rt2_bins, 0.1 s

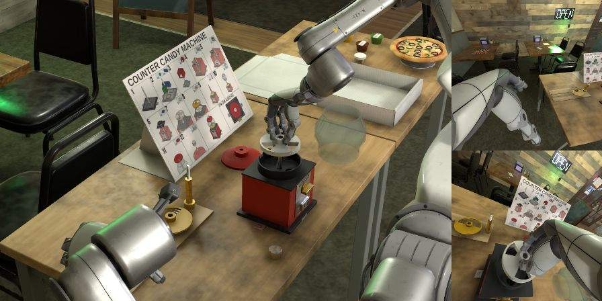R 542 -239 215, 5 8 -100, 94 -34 2, 17, tips 16 33 134, 25 65 136, 7 67 135, -11 61 131. L 443 449 392, 8 -54 -84, -99 -14 0, 104, tips 9 10 133, 25 -112 135, 6 -113 135, -11 -113 131. Base. Camera -109 1046 1092, 45 -71 -54, -85 -53 0

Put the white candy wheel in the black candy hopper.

0 128 128 127 128 128 127 252 128 128 128 128 128 128 128 128 128 128 128 128 128 128 128 128 128 128 0 128 128 128 128 128 128 128 128 128 128 128 128 128 128 128
